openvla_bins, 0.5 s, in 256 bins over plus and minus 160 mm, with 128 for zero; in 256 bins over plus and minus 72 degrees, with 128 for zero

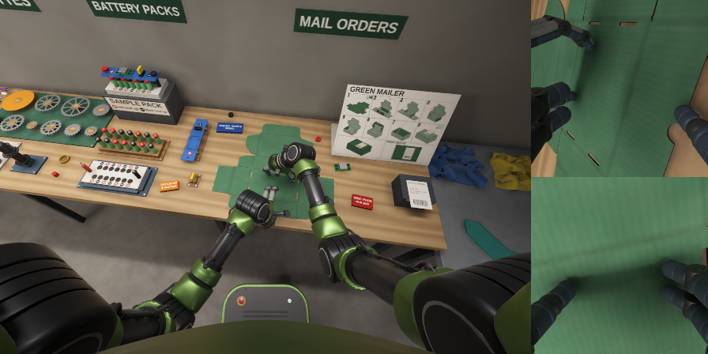R 60 -3 992, 5 38 92, 97 21 -14, 75, tips 0 -47 146, 12 45 147, -12 45 146. L 33 96 892, 29 -24 93, 6 97 23, 91, tips 0 57 145, 12 -50 147, -12 -50 147. Base. Head 0 60. Camera 878, 0 -50 -87

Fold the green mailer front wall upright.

128 128 128 128 128 128 160 128 128 128 128 128 128 128 128 128 128 120 120 128 128 128 152 128 124 128 128 128 128 128 128 128 128 128 128 128 128
